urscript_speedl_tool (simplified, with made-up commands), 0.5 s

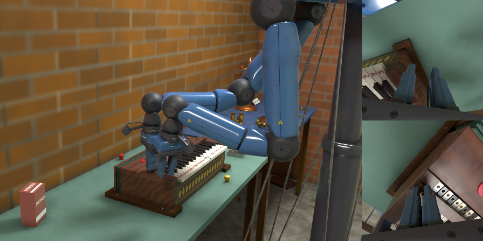R -84 528 1296, 0 100 0, -42 0 91, 8. L -29 495 1167, -10 98 16, -86 0 -52, 26. Base. Camera 677, 1 27 96, 100 -4 0

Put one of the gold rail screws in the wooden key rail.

right: speedl(in_tool([0.000, 0.000, 0.001, 0.00, 0.00, 0.00]), a=5)
right: rq_move(193)
left: speedl(in_tool([0.000, 0.000, 0.000, 0.00, 0.00, 0.00]), a=5)
left: rq_move(185)
set_base([0.000, 0.000, 0.000])
